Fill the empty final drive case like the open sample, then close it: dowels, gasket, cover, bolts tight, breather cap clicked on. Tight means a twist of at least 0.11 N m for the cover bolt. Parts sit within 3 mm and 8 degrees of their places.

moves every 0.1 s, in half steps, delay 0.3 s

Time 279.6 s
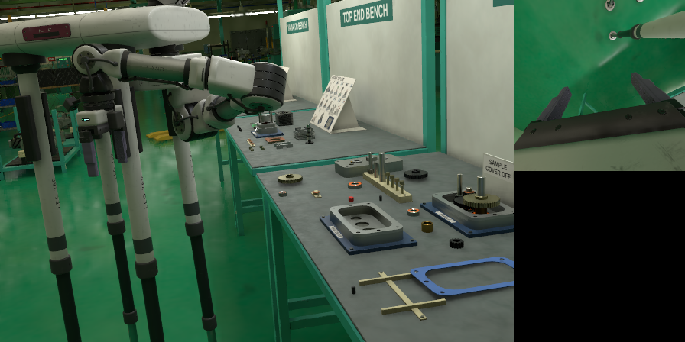C514 R412562533501600500525500597110e500526538

hold
hold
hold
B503499500
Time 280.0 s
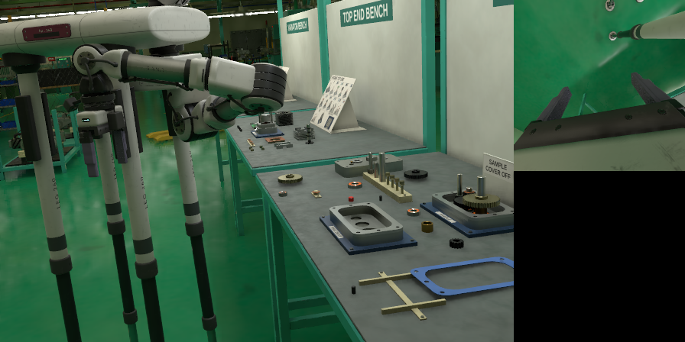C514 R413562532500600500525500597110e500526538

B512495500
B520491500
B521491500
B513495500
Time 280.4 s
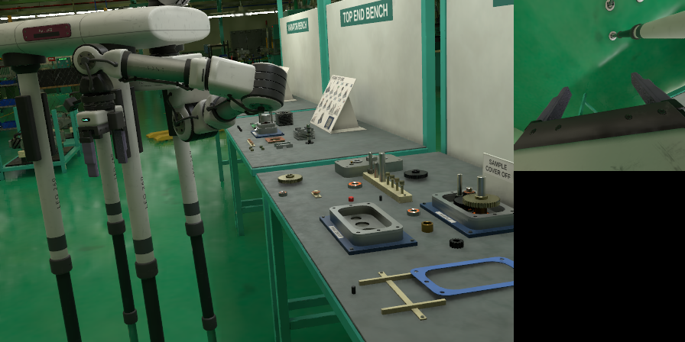C514 R413562532500600500525500597110e501526537

hold
hold
hold
hold
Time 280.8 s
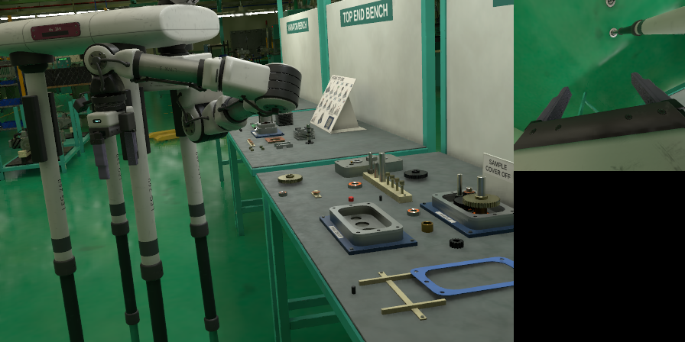C514 R420562527500600500525500597110e507526532

hold
hold
hold
hold
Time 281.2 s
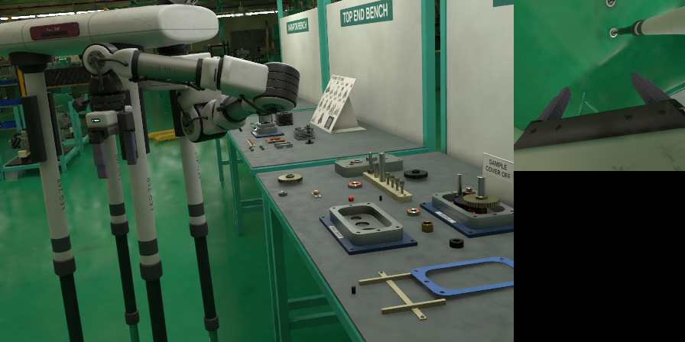C514 R420562527500600500525500597110e507526533

B497501500
B488504500
B480508500
B479508500
B487505500
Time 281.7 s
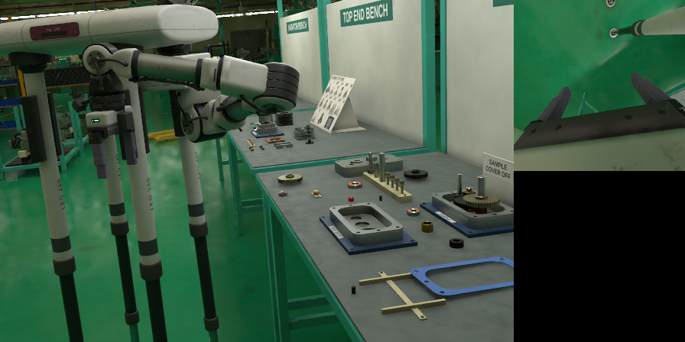C514 R418562528500600500525500597110e505526534

hold
hold
hold
hold
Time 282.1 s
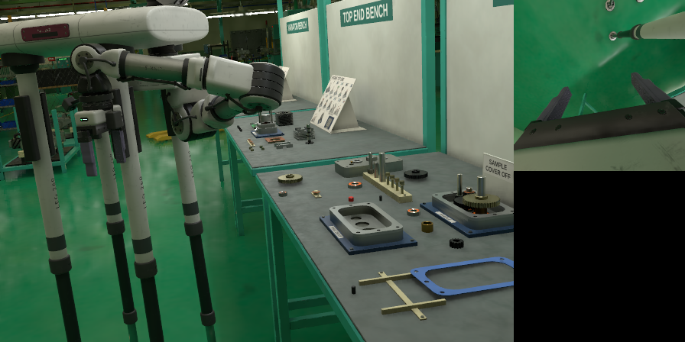C514 R412562532501600500525500597110e500526538

hold
hold
hold
B494504500
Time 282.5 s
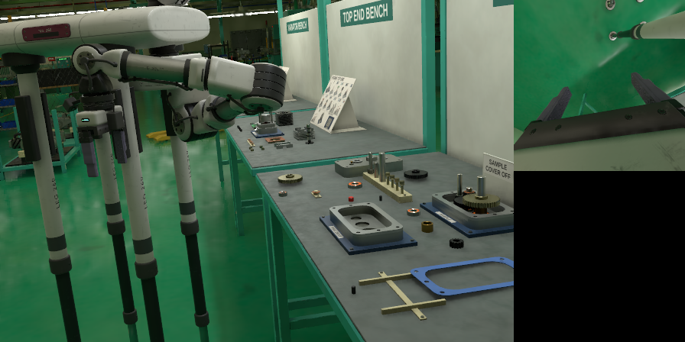C514 R413562532500600500525500597110e500526537

B484509500
B478513500
B482511500
hold
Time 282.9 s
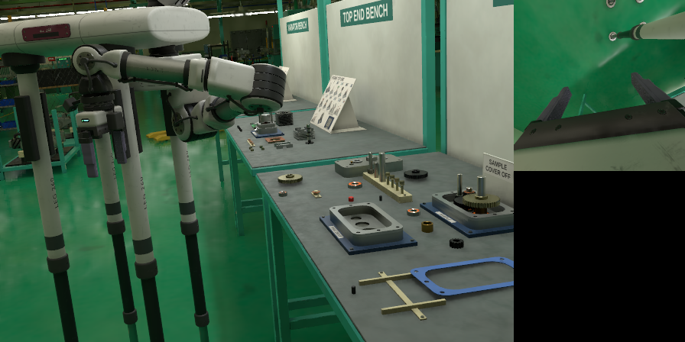C514 R412562533500600500525500597110e500526538

hold
hold
hold
hold
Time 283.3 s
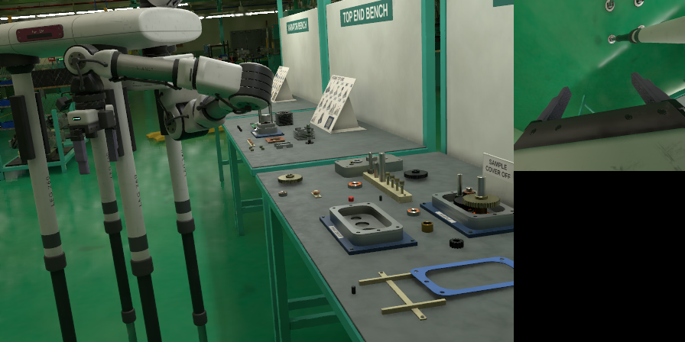C514 R407562538500600500525500597110e494526544

hold
hold
hold
hold
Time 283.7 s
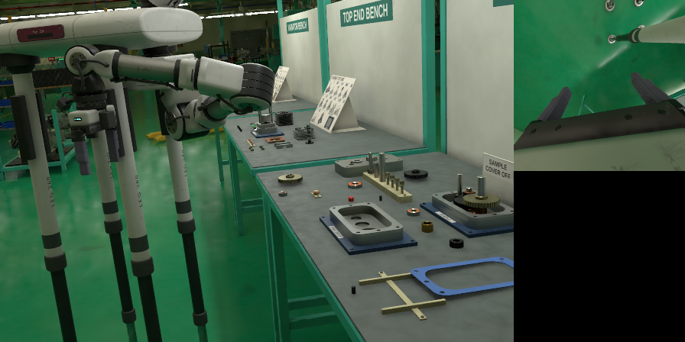C514 R407562538500600500525500597110e494526544

B506497500
B515491500
B522488500
B519490500
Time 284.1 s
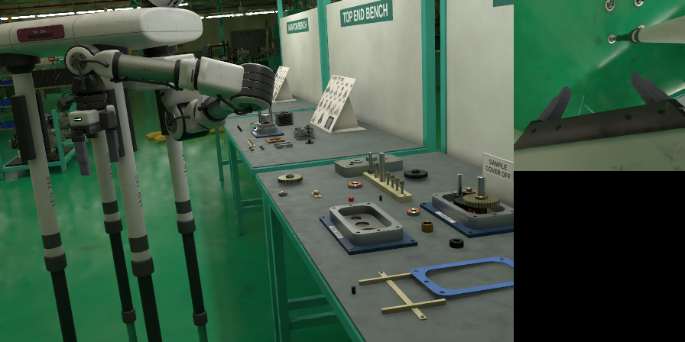C514 R407562538500600500525500597110e495526543

hold
hold
hold
hold
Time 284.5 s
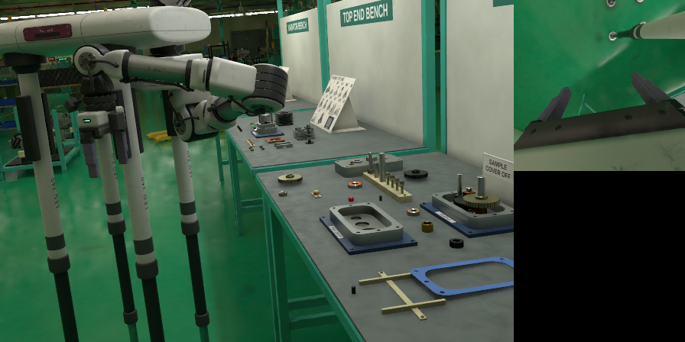C514 R414562531500600500525500597110e501526537

hold
hold
hold
B499498500
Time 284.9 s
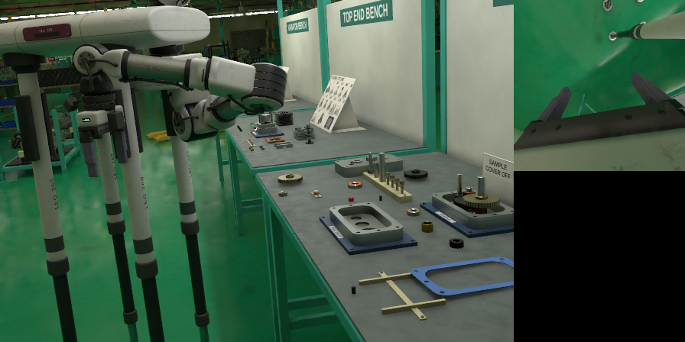C514 R413562532500600500525500597110e500526538

B497492500
B495484500
B494480500
B495484500
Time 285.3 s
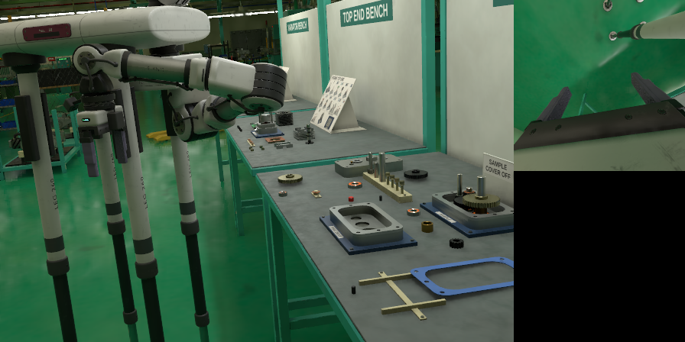C514 R413562531500600500525500597110e499526537

B497493500
hold
hold
hold
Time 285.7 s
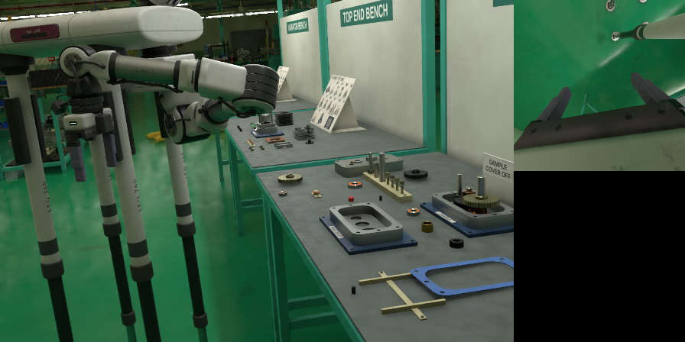C514 R408562525500600500525500597110e496526531

hold
hold
hold
B501503500
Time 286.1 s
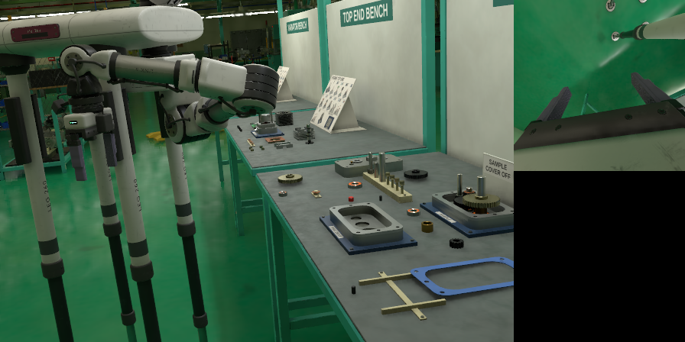C514 R409562526500600500525500597110e496526531

B503511500
B504518500
B505520500
B504515500
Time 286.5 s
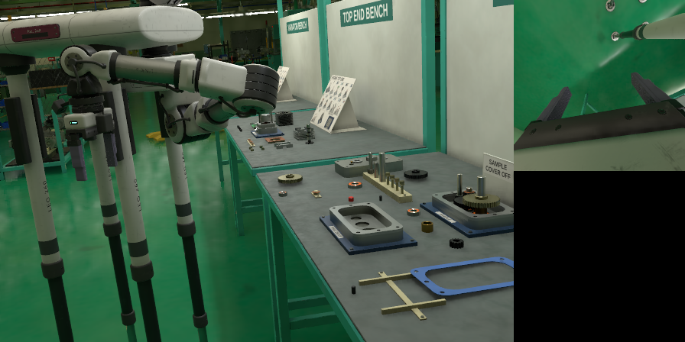C514 R409562527500600500525500597110e497526533

hold
hold
hold
hold
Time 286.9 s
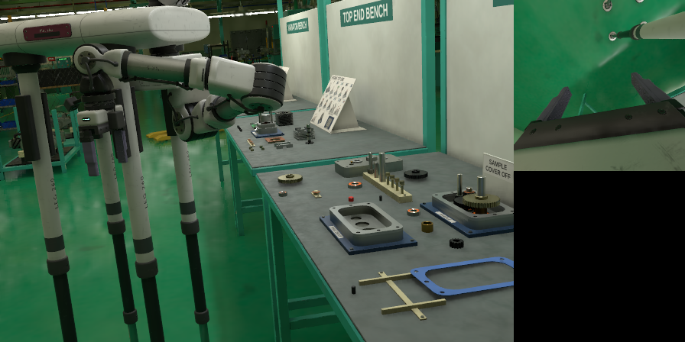C514 R413562533500600500525500597110e500526538

hold
hold
hold
B502499500
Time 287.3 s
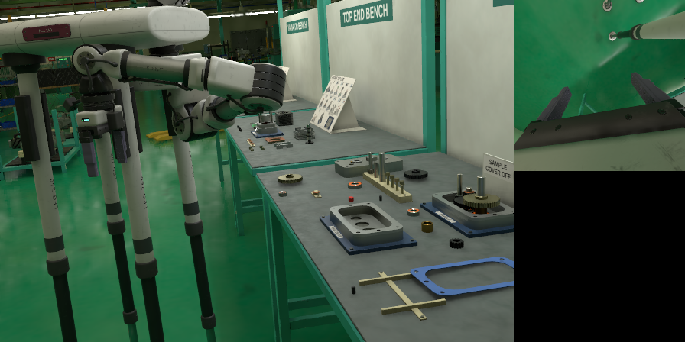C514 R413562533500600500525500597110e500526538

B510494500
B518490500
B519489500
B511493500
hold
